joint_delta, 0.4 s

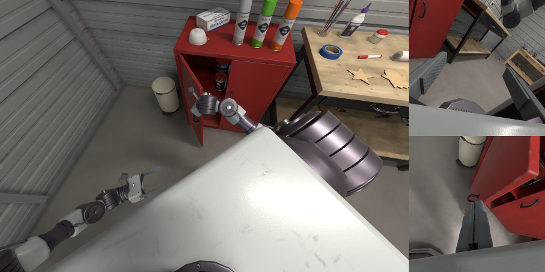R joints 8 29 -10 115 -34 -74 -148, 549 -286 818, 68 -15 -72, 23 -89 40, 0. L joints 41 44 -103 82 0 54 -128, 323 61 752, -15 -99 -7, -92 12 37, 104. Torso joints 716. Camera 107 -36 1408, 38 -26 -89, -57 -82 0

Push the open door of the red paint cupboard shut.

R625471482366552505508500 L500501500503500499500500 T499
